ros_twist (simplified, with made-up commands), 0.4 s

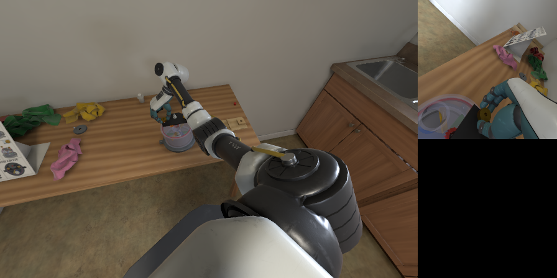R 584 -261 148, -2 2 -100, 34 94 1, 18, tips 15 29 124, 24 63 126, 6 63 125, -10 43 56, -22 42 51. Base. Head -43 53. Camera 47 -55 690, 44 -41 -80, -68 -73 0

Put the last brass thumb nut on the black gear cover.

twist: {linear: {x: -0.001, y: 0.001, z: -0.003}, angular: {x: -0.01, y: 0.01, z: -0.21}}
gripper: {position: 0.003}
thumb: {thumb_x: 0.001, thumb_y: 0.004, thumb_z: -0.002}
index: {index_x: 0.000, index_y: -0.003, index_z: -0.002}
middle: {middle_x: 0.000, middle_y: 0.000, middle_z: 0.000}
ring: {ring_x: 0.000, ring_y: 0.000, ring_z: 0.000}
little: {little_x: 0.000, little_y: 0.000, little_z: 0.000}
cmd_vel: {linear: {x: 0.000, y: 0.000}, angular: {z: 0.000}}
head: {pan: 0.00, tilt: 0.00}
